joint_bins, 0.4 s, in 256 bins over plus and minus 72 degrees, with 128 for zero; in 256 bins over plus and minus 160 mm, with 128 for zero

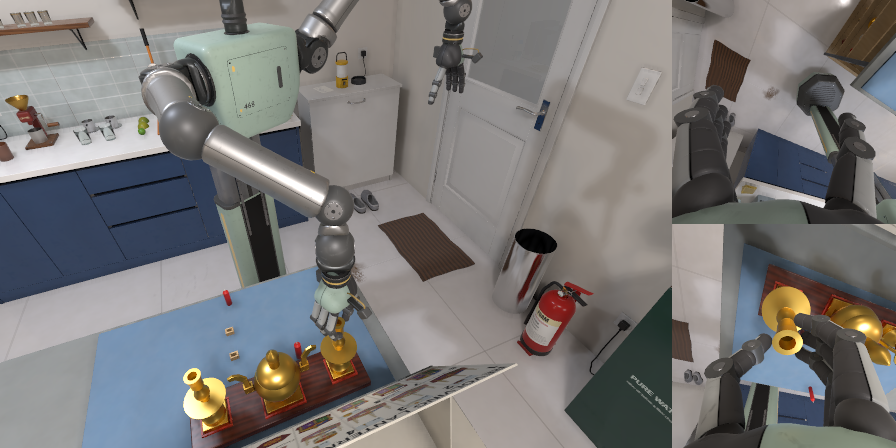R joints 97 23 -127 65 -61 20 -133, 650 -253 232, 0 0 -100, -4 -100 0, 33, tips 0 -23 145, 23 20 147, 0 27 147, -23 20 147. L joints -12 136 6 104 -66 41 -149, 455 472 517, 0 0 -100, 0 -100 0, 126, tips 0 76 145, 23 -74 147, 0 -74 147, -23 -74 147. Torso joints 920. Base. Camera 990 -592 906, -55 55 -63, 73 68 -3

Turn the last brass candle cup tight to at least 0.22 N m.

131 127 122 130 133 131 104 52 128 132 128 128 123 128 128 128 128 128 123 128 128 128 128 128 128 128 128 255 128 128 128 128 128 128 128 128 128 128 128 128 128 128 128 128
